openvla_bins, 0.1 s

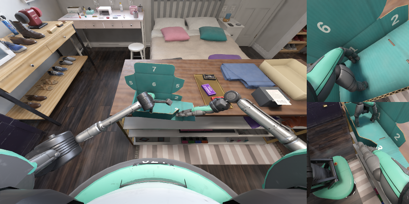R 204 126 535, -21 93 29, -72 -35 60, 27, tips 55 104 74, 26 140 101, 5 152 104, -18 145 97, -40 123 85. L -13 26 642, 0 58 81, -4 81 -58, 65, tips 16 -8 124, 23 -89 125, 6 -88 125, -10 -40 65, -21 -39 59. Base. Head 0 52. Camera 1373, 0 -58 -81

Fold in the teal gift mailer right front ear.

121 121 134 128 120 117 73 128 128 128 128 128 128 128 128 128 128 128 128 128 128 128 128 128 128 128 128 128 183 128 128 128 128 128 128 128 128 128 128 128 128 128 128 128 128 128 128 128 128
